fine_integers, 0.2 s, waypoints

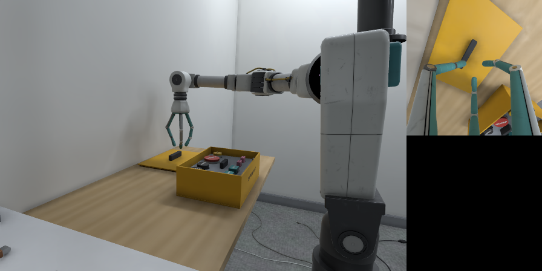R 647 -422 85, -2 1 -100, -100 -7 1, 46, tips 0 -30 200, 25 15 200, -26 15 200. Base. Camera 79 539 343, 42 -89 -19, -90 -43 2
64737,-42239,8457,22926,-21440,-294,4648,0,-2989,19963,2545,1507,19976,-2555,1464,19997,0,0,0

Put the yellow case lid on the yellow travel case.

67022,-43057,7076,23054,-21391,-18,4639,0,-2993,19960,2550,1519,19970,-2567,1461,19991,8,6,0
